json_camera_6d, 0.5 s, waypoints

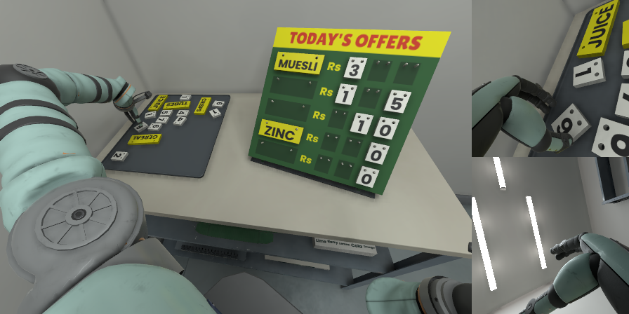R 239 84 117, -34 -85 -39, 68 6 -73, 81, tips 13 -10 103, 18 89 104, 3 90 105. L -413 -148 770, 10 65 76, 74 46 -49, 42, tips 12 -12 105, 18 -67 105, 3 -67 105. Base. Head 39 42. Camera 482, -10 -65 -75
{"right": {"position": [0.239, 0.084, 0.117], "rotation": [-0.644, 0.518, -0.563, 0.684, 0.062, -0.726], "gripper": 0.081, "thumb": [0.013, -0.010, 0.103], "index": [0.018, 0.089, 0.104], "middle": [0.003, 0.090, 0.105]}, "left": {"position": [-0.413, -0.148, 0.770], "rotation": [0.668, -0.608, 0.428, 0.737, 0.461, -0.494], "gripper": 0.042, "thumb": [0.012, -0.012, 0.105], "index": [0.018, -0.067, 0.105], "middle": [0.003, -0.067, 0.105]}, "base": [0.000, 0.000, 0.000], "head": [0.680, 0.733]}

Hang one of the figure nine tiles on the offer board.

{"right": {"position": [0.239, 0.084, 0.117], "rotation": [-0.644, 0.518, -0.563, 0.685, 0.062, -0.726], "gripper": 0.081, "thumb": [0.013, -0.010, 0.103], "index": [0.018, 0.089, 0.104], "middle": [0.003, 0.090, 0.105]}, "left": {"position": [-0.408, -0.143, 0.773], "rotation": [0.663, -0.604, 0.443, 0.743, 0.456, -0.490], "gripper": 0.047, "thumb": [0.012, -0.009, 0.105], "index": [0.018, -0.069, 0.105], "middle": [0.003, -0.069, 0.105]}, "base": [0.000, 0.000, 0.000], "head": [0.679, 0.733]}
